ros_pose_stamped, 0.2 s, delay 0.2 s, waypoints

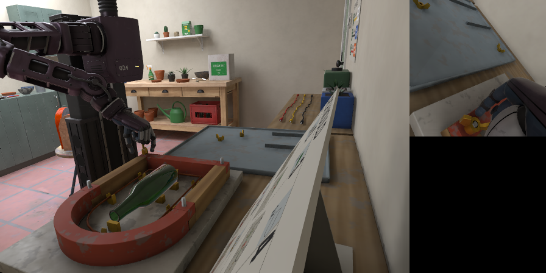R 373 -215 84, 0 0 -100, 82 57 0, 26, tips 13 13 105, 13 68 105, 6 36 56, -8 34 51, -18 34 46. Base. Camera 919 -683 321, -55 78 -29, 83 56 -6
pose: {position: {x: 0.3728, y: -0.2153, z: 0.0838}, orientation: {x: 0.464, y: 0.886, z: 0.002, w: 0.002}}
gripper: {position: 0.0260}
thumb: {thumb_x: 0.0129, thumb_y: 0.0133, thumb_z: 0.1047}
index: {index_x: 0.0127, index_y: 0.0683, index_z: 0.1050}
middle: {middle_x: 0.0058, middle_y: 0.0355, middle_z: 0.0565}
ring: {ring_x: -0.0081, ring_y: 0.0338, ring_z: 0.0507}
little: {little_x: -0.0184, little_y: 0.0340, little_z: 0.0458}
base: {forward: 0.0000, left: 0.0000, turn_left: 0.000}

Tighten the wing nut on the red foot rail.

pose: {position: {x: 0.3703, y: -0.2171, z: 0.0846}, orientation: {x: 0.463, y: 0.886, z: 0.005, w: 0.007}}
gripper: {position: 0.0286}
thumb: {thumb_x: 0.0130, thumb_y: 0.0113, thumb_z: 0.1049}
index: {index_x: 0.0127, index_y: 0.0690, index_z: 0.1052}
middle: {middle_x: 0.0048, middle_y: 0.0365, middle_z: 0.0615}
ring: {ring_x: -0.0081, ring_y: 0.0340, ring_z: 0.0539}
little: {little_x: -0.0174, little_y: 0.0330, little_z: 0.0488}
base: {forward: -0.0001, left: 0.0001, turn_left: 0.000}
